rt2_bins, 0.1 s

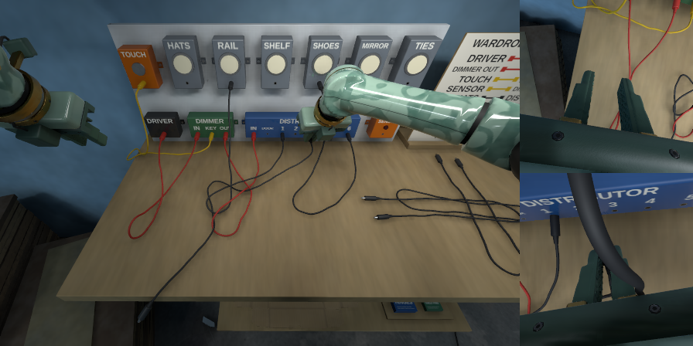R 675 -136 90, 49 10 -86, 15 -99 -3, 10. L 510 316 205, 52 1 -86, 0 -100 -1, 27. Base. Head 0 45. Camera 159 0 468, 71 0 -71, 0 -100 0

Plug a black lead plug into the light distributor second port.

0 131 128 127 128 127 119 254 128 128 128 128 128 128 192 128 128 128 128 128
